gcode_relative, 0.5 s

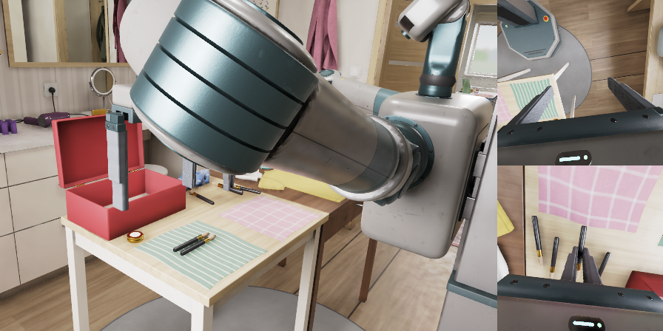R 687 -164 48, 0 0 -100, -5 100 0, 12. L 338 467 304, 1 0 -100, 1 100 0, 128. Base. Camera -111 859 534, 55 -78 -30, -80 -59 7

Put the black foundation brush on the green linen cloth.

T1 G91 G1 X-31.5 Y68.9 Z0.9 A-0.5 B-0.1 C-19.6 S0.0
T2 G91 G1 X0.0 Y0.3 Z0.0
